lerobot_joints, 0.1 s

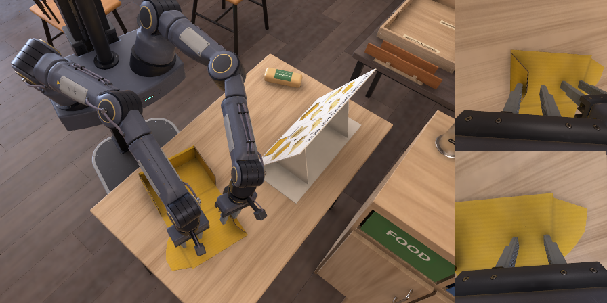R joints -23 94 -55 31 -140 -69 4, 665 -54 15, 0 0 -100, -1 -100 0, 44. L joints 6 86 47 32 -55 74 -161, 681 71 58, 0 -26 -97, 0 -97 26, 30. Torso joints 533. Base. Camera 1026 -155 1086, -45 29 -85, 54 84 0
{"right_j1.pos": -22.7, "right_j2.pos": 93.6, "right_j3.pos": -55.4, "right_j4.pos": 31.1, "right_j5.pos": -140.3, "right_j6.pos": -69.2, "right_j7.pos": 3.8, "right_grip.pos": 40, "left_j1.pos": 6.4, "left_j2.pos": 86.0, "left_j3.pos": 46.9, "left_j4.pos": 32.2, "left_j5.pos": -55.2, "left_j6.pos": 73.7, "left_j7.pos": -161.1, "left_grip.pos": 28, "t1.pos": 532.8, "forward.pos": 0.0, "left.pos": 0.0, "turn_left.pos": 0.0}

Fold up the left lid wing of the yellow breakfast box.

{"right_j1.pos": -22.4, "right_j2.pos": 94.4, "right_j3.pos": -55.2, "right_j4.pos": 30.7, "right_j5.pos": -140.2, "right_j6.pos": -68.7, "right_j7.pos": 3.8, "right_grip.pos": 40, "left_j1.pos": 6.2, "left_j2.pos": 86.2, "left_j3.pos": 46.9, "left_j4.pos": 31.8, "left_j5.pos": -55.0, "left_j6.pos": 73.8, "left_j7.pos": -161.2, "left_grip.pos": 27, "t1.pos": 532.2, "forward.pos": 0.0, "left.pos": 0.0, "turn_left.pos": 0.0}
